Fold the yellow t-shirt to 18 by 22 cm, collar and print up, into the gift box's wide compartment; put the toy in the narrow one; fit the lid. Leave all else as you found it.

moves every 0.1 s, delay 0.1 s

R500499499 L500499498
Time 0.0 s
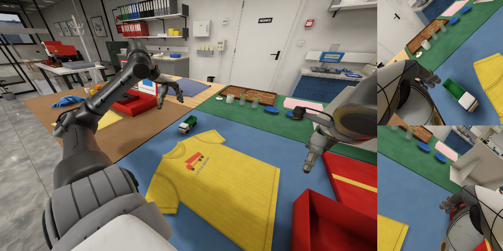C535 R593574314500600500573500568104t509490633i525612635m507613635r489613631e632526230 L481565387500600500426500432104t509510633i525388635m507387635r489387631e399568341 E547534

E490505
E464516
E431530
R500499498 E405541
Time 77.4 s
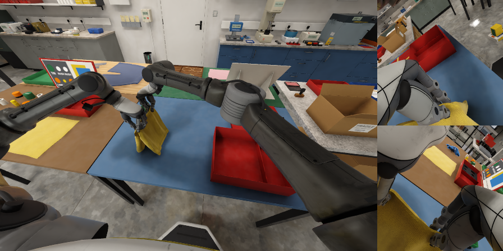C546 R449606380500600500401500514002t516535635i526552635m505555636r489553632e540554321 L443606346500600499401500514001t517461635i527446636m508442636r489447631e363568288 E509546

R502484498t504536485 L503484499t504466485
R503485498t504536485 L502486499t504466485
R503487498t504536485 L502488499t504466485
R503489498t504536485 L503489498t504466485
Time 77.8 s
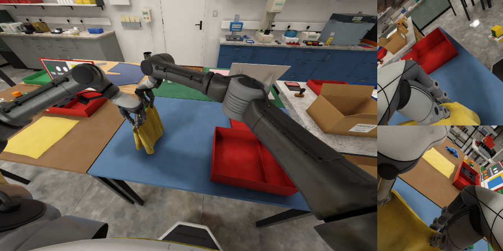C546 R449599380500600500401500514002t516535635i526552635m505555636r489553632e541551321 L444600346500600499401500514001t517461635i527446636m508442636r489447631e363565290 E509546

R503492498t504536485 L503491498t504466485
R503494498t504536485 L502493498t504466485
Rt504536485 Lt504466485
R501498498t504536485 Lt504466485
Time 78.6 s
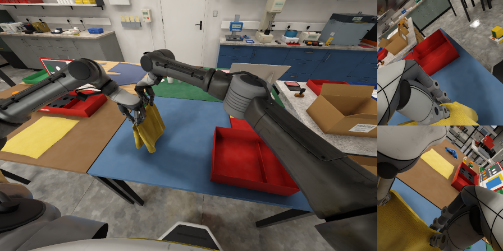C546 R450596380500600500401500514002t516535635i526552635m505555636r489553632e542549321 L445597346500600499401500514001t517461635i527446636m508442636r489447631e363564291 E509546

Rt504536485 Lt504466485
Rt504536485 Lt504466485
Rt504536485 Lt504466485
Rt504536485 Lt504466485
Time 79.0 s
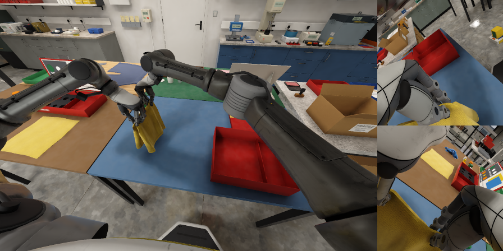C546 R450596380500600500401500514002t516535635i526552635m505555636r489553632e542549321 L445597346500600499401500514001t517461635i527446636m508442636r489447631e363564291 E509546

R501498497t504536485 Lt504466485
R502498496t504536485 Lt504466485
Rt504536485 L502499498t504466485
Rt504536485 Lt504466485
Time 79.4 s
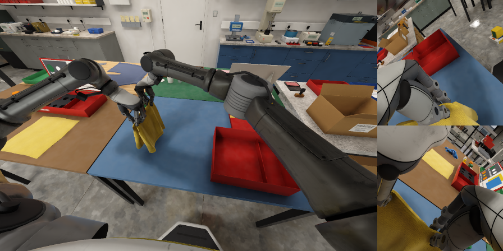C546 R450596379500600500401500514002t516535635i526552635m505555636r489553632e542549321 L445597346500600499401500514001t517461635i527446636m508442636r489447631e363564291 E509546

R501499499t504536485 Lt504466485
Rt504536485 Lt504466485
Rt504536485 Lt504466485
Rt504536485 Lt504466485
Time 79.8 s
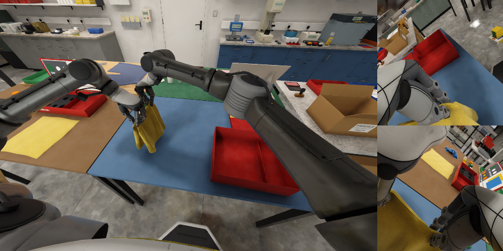C546 R450596379500600500401500514002t516535635i526552635m505555636r489553632e542549321 L445597346500600499401500514001t517461635i527446636m508442636r489447631e363564291 E509546

Rt504536485 Lt504466485
Rt504536485 Lt504466485
Rt504536485 Lt504466485
Rt504536485 Lt504466485
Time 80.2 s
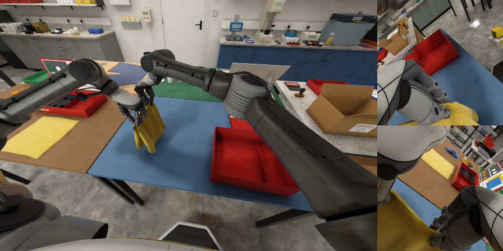C546 R450596379500600500401500514002t516535635i526552635m505555636r489553632e542549321 L445597346500600499401500514001t517461635i527446636m508442636r489447631e363564291 E509546

Rt504536485 Lt504466485
Rt504536485 Lt504466485
R502498497t504536485 L501498499t504466485
R504496496t504536485 L503496498t504466485
R507494496500500501500t504536485 L506493496t504466485
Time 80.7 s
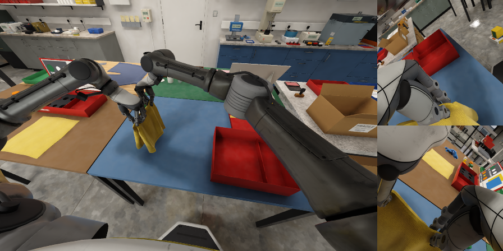C546 R450596379500600500401500514002t516535635i526552635m505555636r489553632e543549321 L445597346500600499401500514001t517461635i527446636m508442636r489448631e363564291 E509546

R510491496t504536485 L509491495501500501500t504466485
R511490495500501501500t504536485e511495502 L511490495501501501500t504466485
R512489494t504536485e514494503 L512489495t504466485
R514488493500501501500t504536485e515495502 L513488494500501501500t504466485
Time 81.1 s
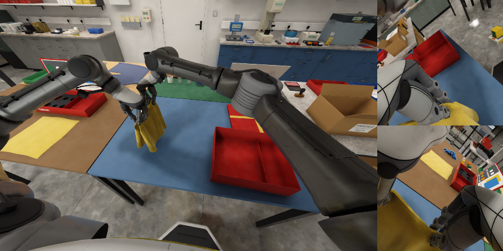C546 R454593377499600501401499515002t516535635i526552635m505555636r489553632e550547323 L449593344499600500401499515001t517461635i527446636m508442636r489448631e364563293 E509546

R516487493t504536485 L515486493t504466485
R518486493500501501500t504536485 L517485493500501501500t504466485
R520485492500501502500t504536485 L519485492t504466485
R521486491t504536485 L521485491501501501500t504466485
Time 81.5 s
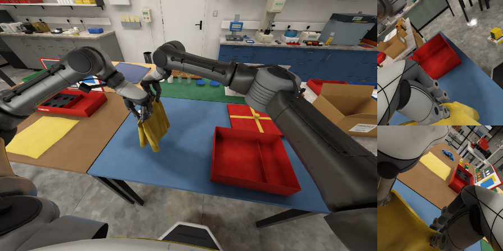C546 R460587375498600501401498516002t516535635i526552635m505555636r489553632e558545323 L455587342497600500401497516001t517461635i527446636m508442636r489448631e367561297 E509546

R523486490499501501500t504536485 L522486491501501501500t504466485
R523488490499501502500t504536485 L522487491500501501500t504466485
R524490491500501502500t504536485 L523489491500501501500t504466485
R524491491500501502500t504536485e525498497 L524491491501501502500t504466485
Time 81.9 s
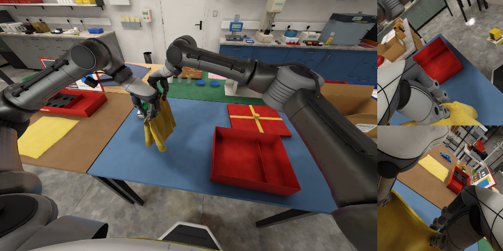C546 R471582371495600501402494518002t516535635i526552635m505555636r489553632e573544323 L465581338495600501402495517001t517461635i527446636m508442636r489448631e373560306 E509546

R525492490500500503500t504536485e528500495 L525493491501501503500t504466485
R526493490500500504500t504536485e528504495 L525493491501500504500t504466485
R527494491500500504500t504536485e529507493 L526494491501500504500t504466485
R527494492500500504500t504535485e528507492 L527494491501500504500t504466485
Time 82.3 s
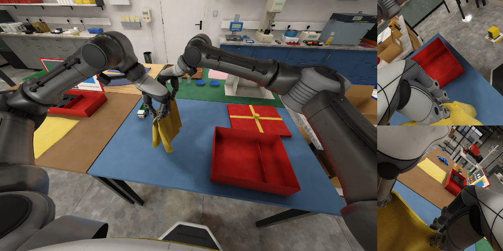C546 R480579368490599502402490518002t516535635i526552635m505555636r489553632e584544321 L475579335490599502402490518001t517461635i527446636m508442636r489448631e379559313 E509546

R527495492500500504500t504535485e528506491 L527495491501500504500t504466485
R527494492501500504500t504535485 L528494492501500504500t504466485
R528496492501500504500t504535485 L528495491501500504500t504466485
R528497492500500505500t504535486 L528496492501500504500t504466485
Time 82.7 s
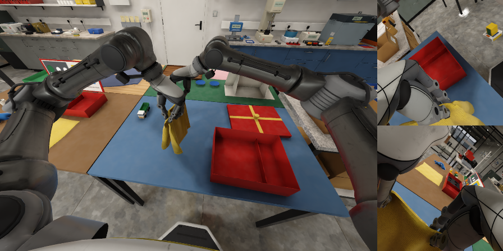C546 R492578365484599504403483518002t516535635i526552635m505555636r489553632e597547317 L486578332483598503403483518001t517461635i527446636m508442636r489448631e390557322 E509546

R528496492500500505500t504535486 L528497492501500504500t504466485
R528497492500500504500t504535486 L527498492501500504500t504466485
R528498492500500504500t504535486 L527498492501500503500t504466485
R527499493501499504500t504535486 L527498492501500503500t504466485
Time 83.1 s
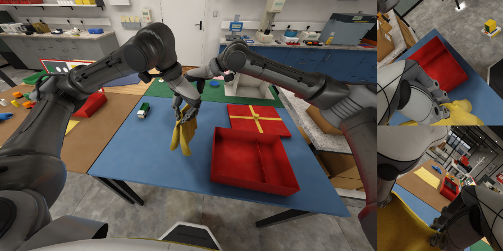C546 R503577362477597504405476518002t516535635i526552635m505555636r489553632e609550310 L497577330477597504404476517001t517461635i527446636m508443636r489448631e403554330 E509546

R527500493500499504500t504535486 L527499492501500504500t504466485
R527500493500500504500t504535486 L527499493501500504500t504466485
R527499493501500504500t504535486e523506482 L527499493501501504500t504466485
R526499492501500504500t504535485 L526499492502501504500t504466485
